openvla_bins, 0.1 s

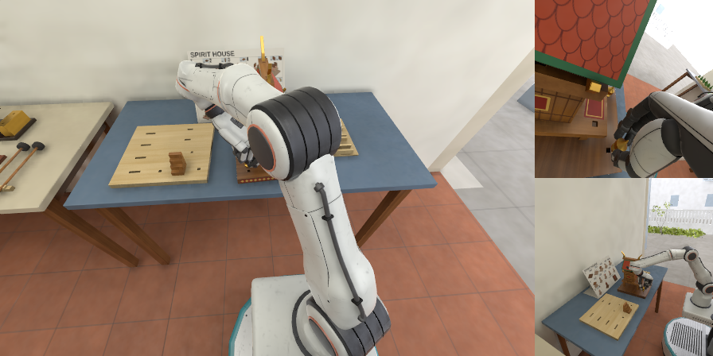R -71 -66 750, -4 64 77, 93 31 -21, 16, tips 22 46 176, 34 84 178, 8 84 178, -14 61 80, -31 59 73. Base. Head -4 51. Camera 615, 0 -63 -78

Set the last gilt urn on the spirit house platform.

128 128 129 128 128 128 3 128 128 128 128 128 128 128 128 128 128 128 128 128 128 128 128 128 128 128 128
